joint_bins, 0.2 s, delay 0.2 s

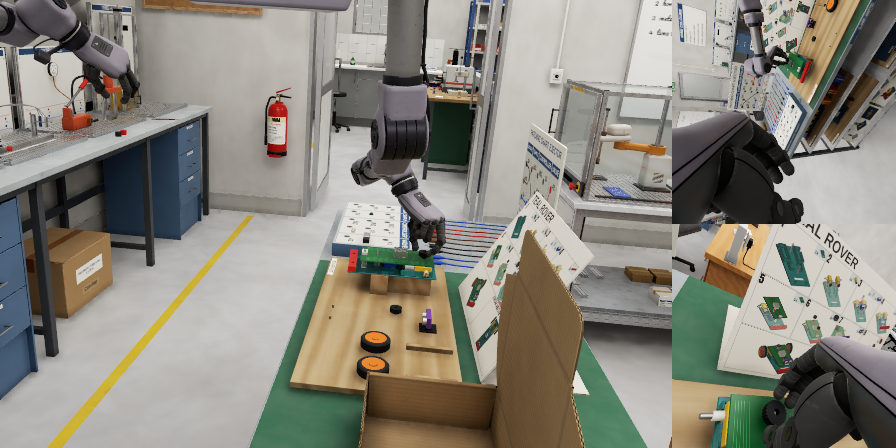R joints -3 4 73 -22 -96 136, 277 -392 118, 0 1 -100, -70 -71 -1, 27, tips 15 24 125, 22 67 126, 5 65 125, -12 43 56, -28 40 51. L joints -22 69 113 -80 41 68, 399 310 431, 65 0 -76, 14 98 11, 24, tips 15 -27 124, 22 -66 125, 5 -67 125, -11 -40 66, -27 -38 59. Torso joints 789. Base. Camera -978 39 597, 94 -16 -31, -15 -99 6

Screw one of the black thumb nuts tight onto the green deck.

106 130 143 113 177 74 77 128 128 128 128 128 128 128 128 128 128 128 130 128 127 131 128 128 128 128 128 128 66 128 128 128 128 128 128 128 128 128 128 128 128 128 128 128 128 128 128 128
